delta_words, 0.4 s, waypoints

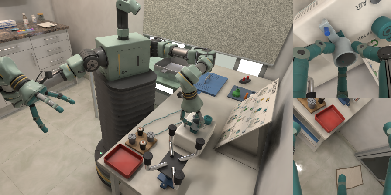R -307 450 530, 76 62 -22, -24 -5 -97, 142, tips 0 -82 147, 71 41 147, -71 41 147. L 244 569 633, 30 95 -4, 54 -13 83, 35, tips 0 26 146, 19 -11 144, -25 -13 146. Base. Camera 705, 2 57 82, 100 -4 0

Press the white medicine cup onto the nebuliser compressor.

R right 1 near 1 tipaway 0 L right 3 up 5 tipaway 1 close 15t500470484i469518477m538521475 B500500500
